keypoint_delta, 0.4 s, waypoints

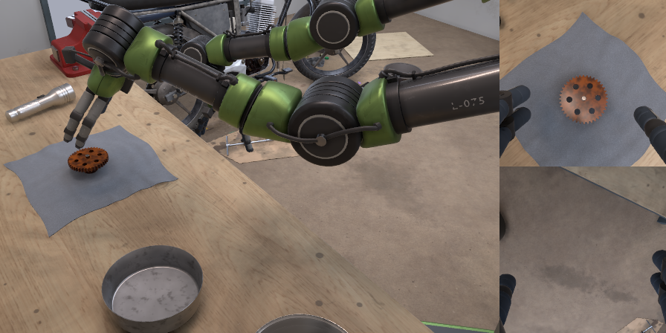R -68 699 1117, -4 100 1, -90 -4 44, 126, tips 0 -75 146, 12 74 147, -12 74 147. L -301 471 814, -49 87 8, 17 1 99, 100, tips 0 59 146, 12 -58 147, -12 -58 147. Camera 1488, 0 58 82, 100 0 0

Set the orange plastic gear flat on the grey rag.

done
